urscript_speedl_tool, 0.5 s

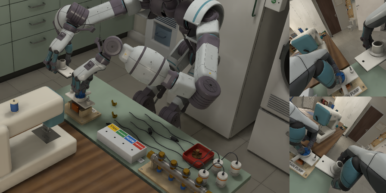R -278 1060 1773, -2 100 -2, -64 -3 -77, 52, tips 21 21 153, 30 94 154, 5 94 154. L -168 1093 1638, -12 99 11, 74 1 67, 1, tips 22 -42 153, 24 -72 155, 9 -56 79. Base. Camera 1211, 6 55 83, 99 -10 0

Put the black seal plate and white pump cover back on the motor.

speedl(in_tool([0.000, 0.000, 0.000, 0.00, 0.00, 0.00]), a=5) # right
rq_move(175) # right
set_thumb([0.000, 0.000, 0.000]) # right
set_index([0.000, 0.000, 0.000]) # right
set_middle([0.000, 0.000, 0.000]) # right
speedl(in_tool([-0.004, 0.001, 0.028, 0.00, 0.00, 0.00]), a=5) # left
rq_move(255) # left
set_thumb([0.000, 0.000, 0.000]) # left
set_index([0.000, 0.000, 0.000]) # left
set_middle([0.000, 0.000, 0.000]) # left
set_base([0.000, 0.000, 0.000])
